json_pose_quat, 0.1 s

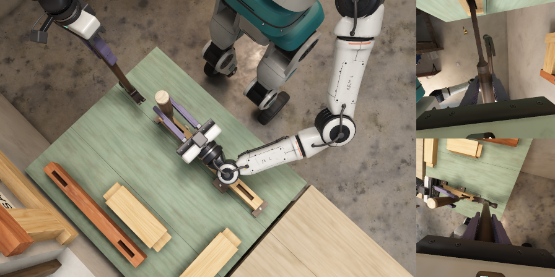R 505 -147 302, -5 25 -97, 15 -96 -26, 33. L 484 28 218, -3 -99 13, 100 -2 1, 34. Base. Camera 612 318 1144, -15 -14 -98, -69 72 0
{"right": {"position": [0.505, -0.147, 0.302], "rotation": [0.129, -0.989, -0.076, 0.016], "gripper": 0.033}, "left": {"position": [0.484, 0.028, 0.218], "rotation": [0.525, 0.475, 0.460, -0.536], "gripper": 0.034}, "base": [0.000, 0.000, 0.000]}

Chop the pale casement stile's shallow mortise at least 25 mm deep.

{"right": {"position": [0.512, -0.123, 0.257], "rotation": [0.054, -0.993, -0.101, 0.023], "gripper": 0.023}, "left": {"position": [0.483, 0.029, 0.213], "rotation": [0.523, 0.477, 0.464, -0.533], "gripper": 0.024}}
